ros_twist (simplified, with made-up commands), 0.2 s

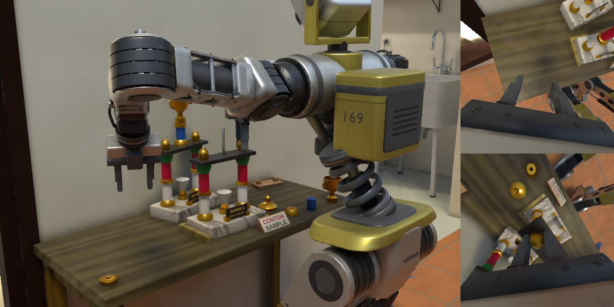R 388 -49 220, 0 0 -100, -92 40 0, 25. L 318 341 206, 37 -20 -91, -48 -88 0, 54. Base. Camera -617 893 532, 72 -65 -24, -67 -74 -1

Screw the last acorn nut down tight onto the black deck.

right_twist: {linear: {x: 0.000, y: 0.000, z: 0.000}, angular: {x: 0.00, y: 0.00, z: -1.99}}
right_gripper: {position: 0.000}
left_twist: {linear: {x: 0.000, y: 0.000, z: 0.000}, angular: {x: 0.00, y: 0.00, z: 0.00}}
left_gripper: {position: 0.054}
cmd_vel: {linear: {x: 0.000, y: 0.000}, angular: {z: 0.00}}
